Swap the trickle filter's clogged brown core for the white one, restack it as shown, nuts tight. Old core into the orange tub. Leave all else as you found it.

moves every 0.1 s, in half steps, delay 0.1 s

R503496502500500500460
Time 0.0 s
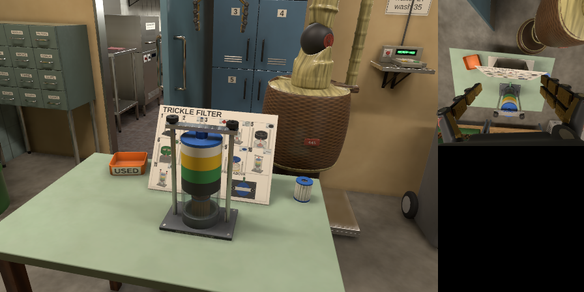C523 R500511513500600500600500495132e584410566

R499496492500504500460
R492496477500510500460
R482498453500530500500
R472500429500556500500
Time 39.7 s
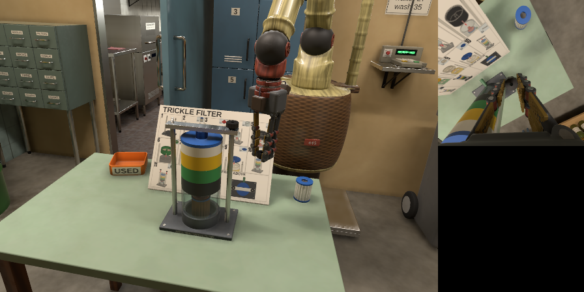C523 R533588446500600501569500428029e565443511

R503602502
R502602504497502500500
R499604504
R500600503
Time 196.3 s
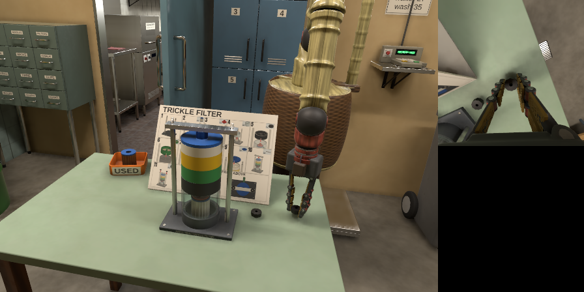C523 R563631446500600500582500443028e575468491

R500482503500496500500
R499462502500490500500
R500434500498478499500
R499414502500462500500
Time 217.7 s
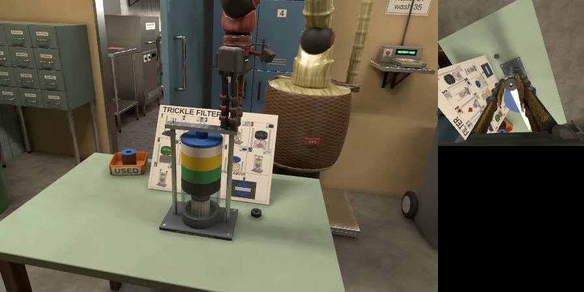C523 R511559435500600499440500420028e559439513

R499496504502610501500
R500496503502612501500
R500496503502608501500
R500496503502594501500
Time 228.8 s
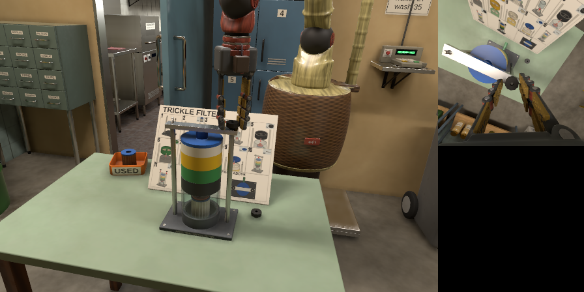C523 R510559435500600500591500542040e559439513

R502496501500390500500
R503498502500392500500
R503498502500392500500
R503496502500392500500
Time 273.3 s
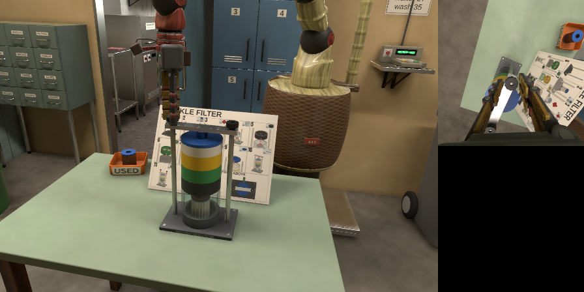C523 R471559442500600500475500597040e538450513

hold
R503496502500502500500
R503496502500508500500
R503498502499532502500
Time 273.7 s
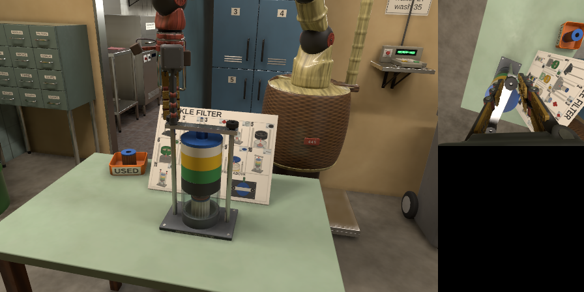C523 R471559442500600500477500597033e538450513

R502498504499560502500
R500498503500584500500
R500498503500602500500
R500498503500608500500
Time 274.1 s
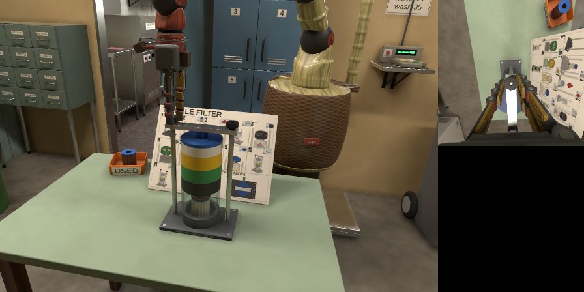C523 R471559442500600500527500596029e538450513

R502498504500610500500
R502498504499610502500
R502498504499610502500
R502498504499610502500
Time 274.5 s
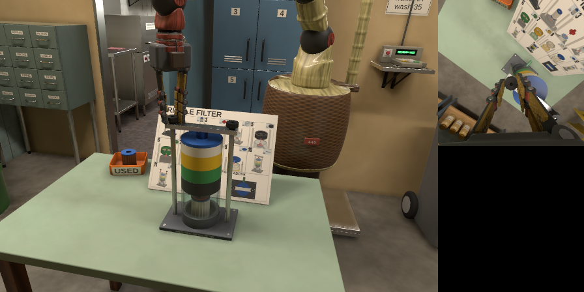C523 R471559442500600500589500545029e538450513

R501498506499608502500
R504498505499608502500
R504498505500610503500
R504498505502606501500
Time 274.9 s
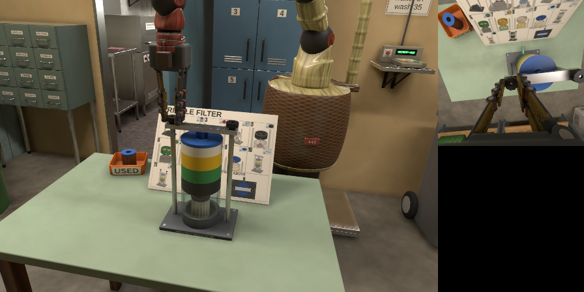C523 R471559442500600500594500465029e538450513

R504498505502598501500
R504498505502586501500
R504498505502576501500
R504496505502572501500
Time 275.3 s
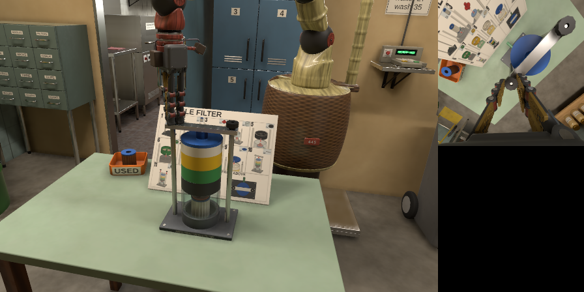C523 R471559442500600499549499413029e538450513

R504496505502572501500
R504496505502572501500
R505496503502570501500
R502496504500560500500
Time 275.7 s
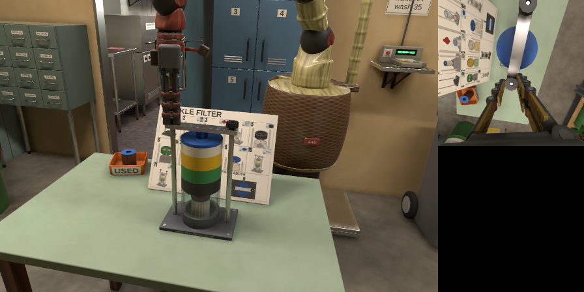C523 R471559443500600500498500400029e538450513

R500496503500546500500
R499496504500528500500
hold
hold
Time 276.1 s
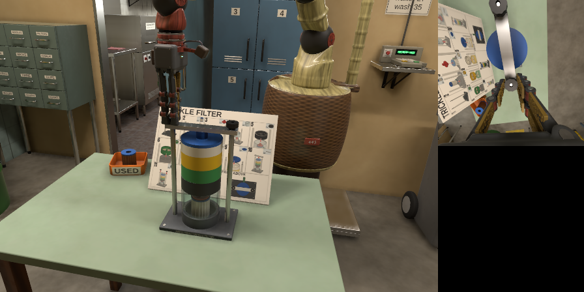C523 R472559442500600500471500404028e538450513

R498496506502502501540
R498494506502502501540
R498494506502502501540
R498494506502502501540
R500494503500500503540
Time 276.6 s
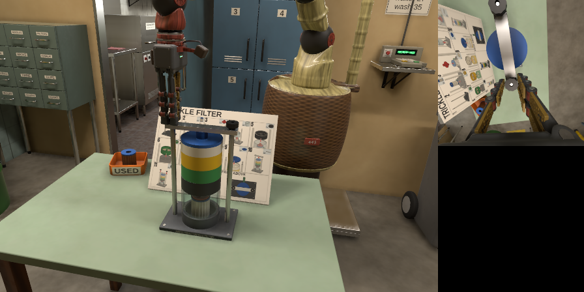C523 R471559443501600500470500404035e538450513

hold
R506490499
R504482501
R502458504500492500500
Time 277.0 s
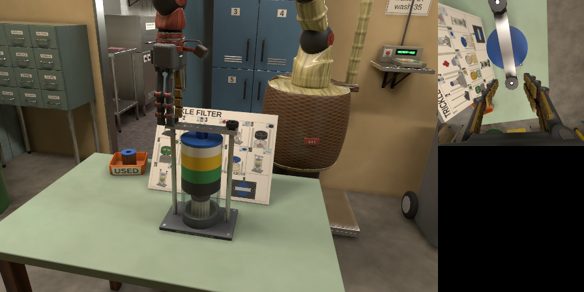C523 R471559443500600500470500405068e539450513

R505436506500478500500
R514416515500458500500
R526408528500440500500
R542416544500432500500
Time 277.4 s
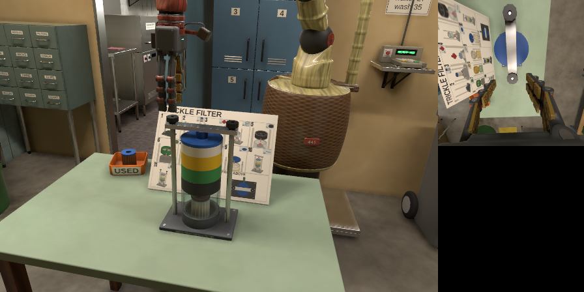C523 R472547444499600500487500401075e542444516

R556434559501432498500
R565454568501432498500
R565470568501436498500
R558484560501446498500
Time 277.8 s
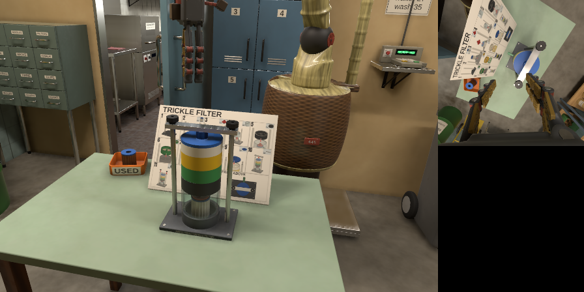C523 R483532455499600499538500407075e553430528

R544492548501458498500
R529498532504474498500
R517498517503486500500
R510498507501494498500
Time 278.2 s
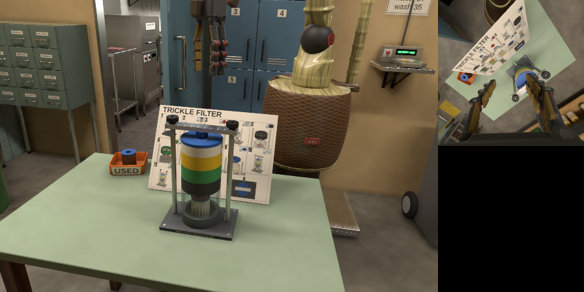C523 R493531466499600500565500424075e560424536

hold
R502496504500500500500
hold
hold
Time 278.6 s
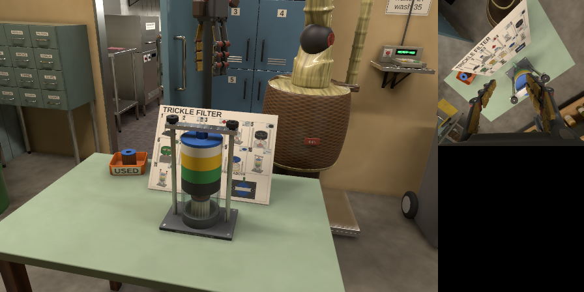C523 R493531466500600500568500426075e561423537

hold
hold
hold
hold
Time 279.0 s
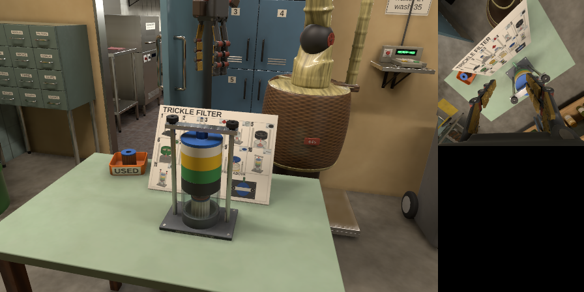C523 R493531466500600500568500426075e561423537

hold
hold
hold
hold
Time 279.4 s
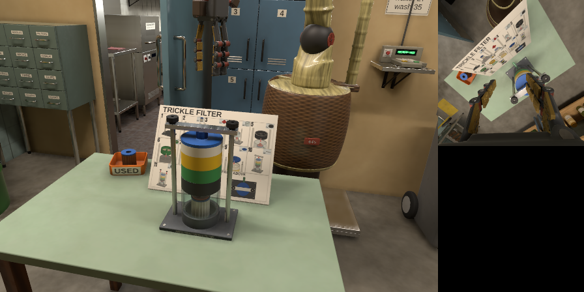C523 R493531466500600500568500426075e561423537

done
